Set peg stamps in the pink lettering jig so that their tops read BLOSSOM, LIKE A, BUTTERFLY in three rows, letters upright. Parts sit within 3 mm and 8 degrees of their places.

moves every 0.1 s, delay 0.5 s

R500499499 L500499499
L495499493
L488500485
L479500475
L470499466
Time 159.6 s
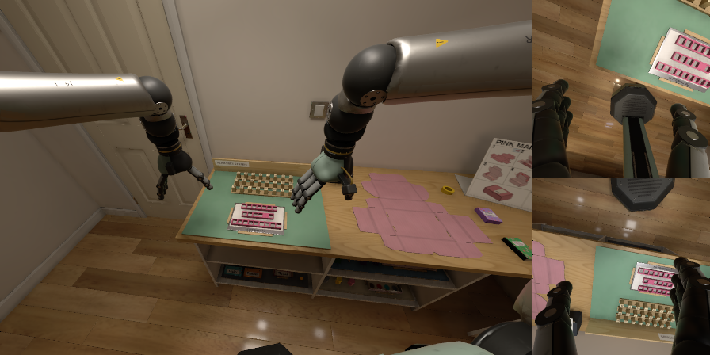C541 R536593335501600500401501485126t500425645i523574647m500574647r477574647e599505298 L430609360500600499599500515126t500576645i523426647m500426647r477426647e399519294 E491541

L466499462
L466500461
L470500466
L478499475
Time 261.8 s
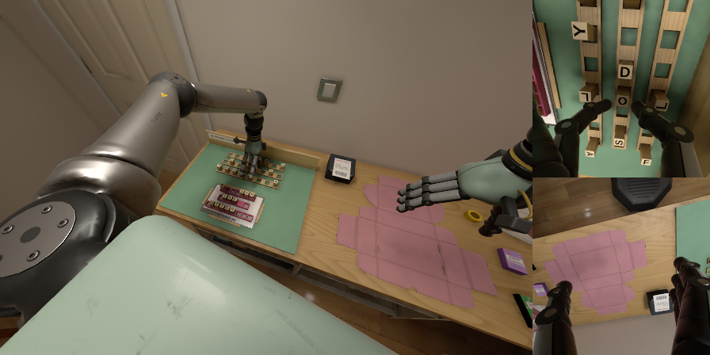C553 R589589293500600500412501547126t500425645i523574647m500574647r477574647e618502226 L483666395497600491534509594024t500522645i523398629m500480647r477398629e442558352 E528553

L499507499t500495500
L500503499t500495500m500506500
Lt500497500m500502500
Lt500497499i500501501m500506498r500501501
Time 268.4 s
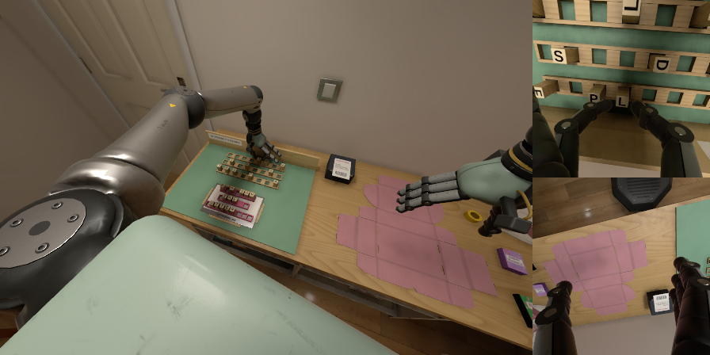C553 R589590293500600500412501547126t500425645i523574647m500574647r477574647e618502226 L487667408508600497406509534024t500522645i523398629m500480647r477398629e446566351 E528553

L500505498
L500511499t500498500m500502500
L500511499t500495500m500505500
L500507498t500495500m500505500
L500503498t500495500m500505500
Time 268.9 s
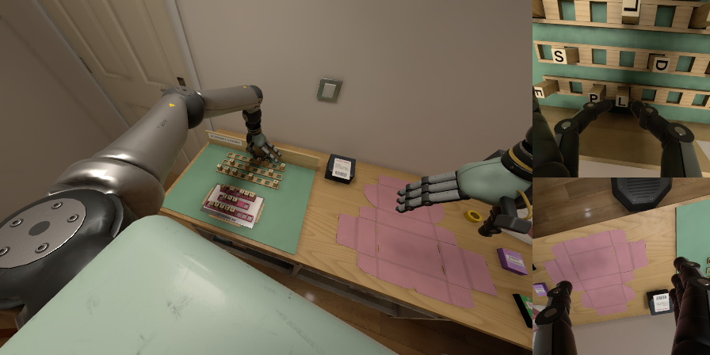C553 R589590293500600500412501547126t500425645i523574647m500574647r477574647e618502226 L487666408508600497406509534024t500522645i523398629m500480647r477397629e445565351 E528553

Lt500495500m500505500
Lt500498499m500504498r500501501
Lt500495498i500503503m500509496r500504504
L499498498t500492496i500506505m500514494r500506505
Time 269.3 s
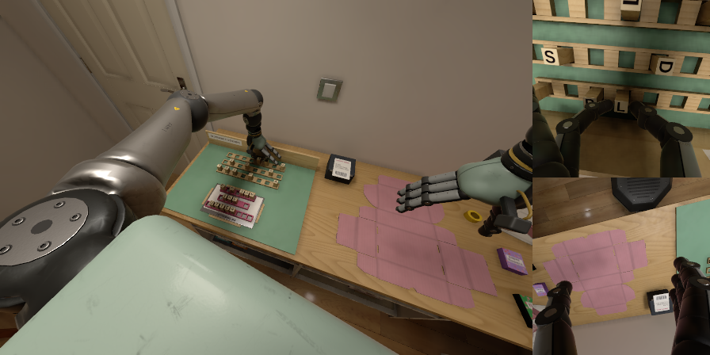C553 R589590293500600500412501547126t500425645i523574647m500574647r477574647e618502226 L487671408508600497406509534017t500518645i523398629m500484647r477397629e447568351 E528553

L499492498i500506505m500513495r500506505
L499485499t500491497i500506505m500513495r500506505e501489503
L500476498i500506505r500506505
L500471496500502500500i500507505r500507505
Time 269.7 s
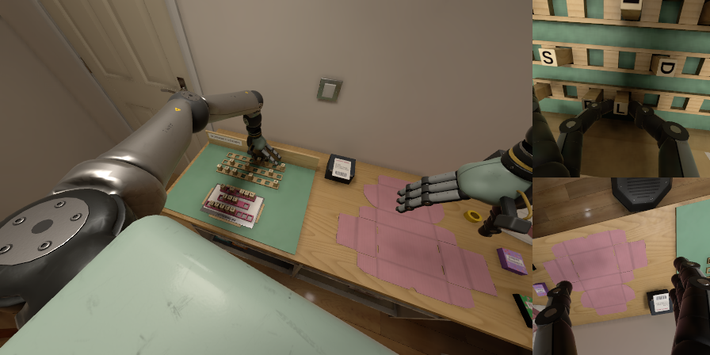C553 R589590293500600500412501547126t500425645i523574647m500574647r477574647e618502226 L487671408508600497406509534015t500517645i523398629m500485647r477398629e448568351 E528553

L498476491499508500500
L497484484499517501500
L495490475500528501500i500504502r500503502
L494492467500537500500i500504502r500504502
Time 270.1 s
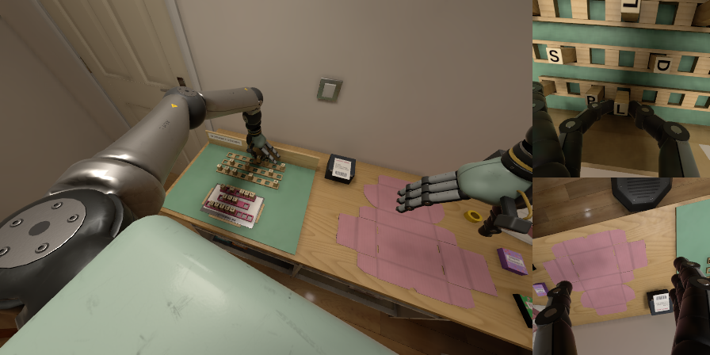C553 R589590293500600500412501547126t500425645i523574647m500574647r477574647e618502226 L487665408508600497406509534013t500516645i523405636m500486646r477406636e445564351 E528553

L492493461500544500500i500504503
L492493458500548500500i500505503
L492495457500550501500i500503501r500504502e483485497
L493496458500550501500i500499499r500504502e488485497
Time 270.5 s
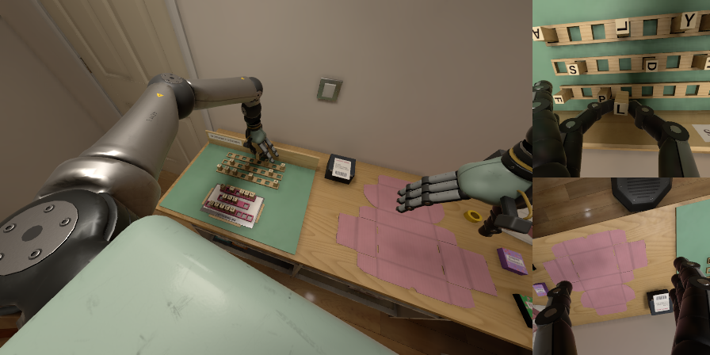C553 R589590293500600500412501547126t500425645i523574647m500574647r477574647e618502226 L486658404507600495414508551013t500516645i523411640m500486646r477411640e441559352 E528553

L493497457500550500500i500501500r500504502e487486496
L493498457500549500500i500503501r500503501
L492498457500549500500
L492499457500549500500i500504501r500503501
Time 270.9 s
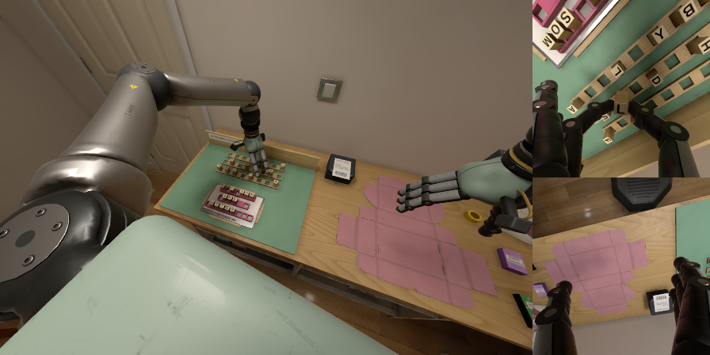C553 R589589293500600500412501547126t500425645i523574647m500574647r477574647e618502226 L483655385502600492474508596013t500516645i523418644m500486646r477416642e428551350 E528553

L493500457500550500500
L492501457500550501500e497494498
L493502458500549501500e497497499
L493503458499549500500e495507499
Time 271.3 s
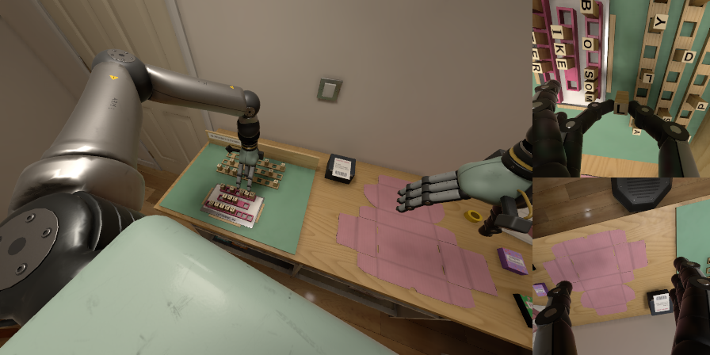C553 R589589293500600500412501547126t500425645i523574647m500574647r477574647e618502226 L479654366496600494548507587013t500516645i523420644m500486646r477420644e421546348 E528553

L493504462499544500500e497508500
L494505467499537500500e500506501
L496506476499527500500
L497506484500518500500
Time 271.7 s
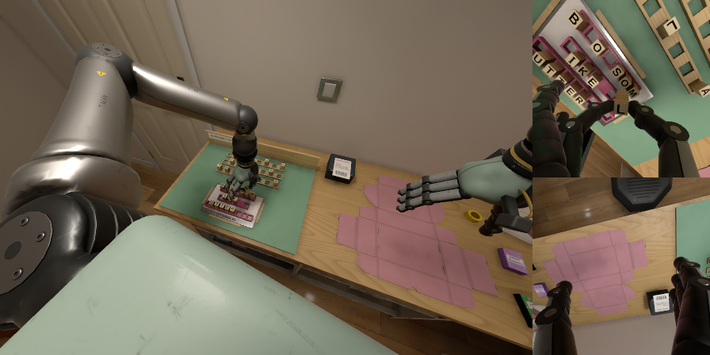C553 R589589293500600499412501547126t500425645i523574647m500574647r477574647e618501227 L476654348493600499595507530013t500516645i523422645m500486646r477422645e418543346 E528553

L498503491500509500500
L499500497500503500500
hold
hold
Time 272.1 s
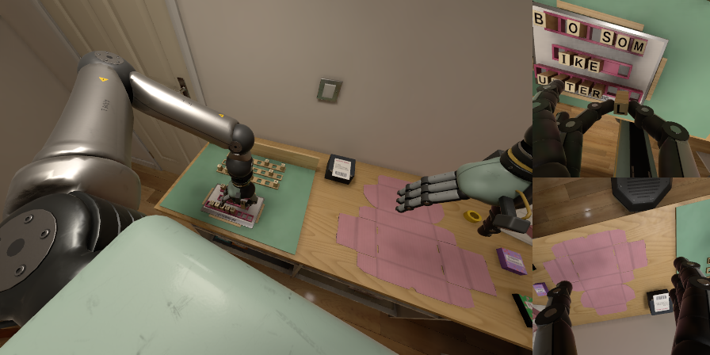C553 R589590294501600500412501547126t500425645i523574647m500574647r477574647e618502227 L474657334494600502596507475013t500516645i523422645m500486646r477422645e417547347 E528553

hold
hold
L500500500
hold
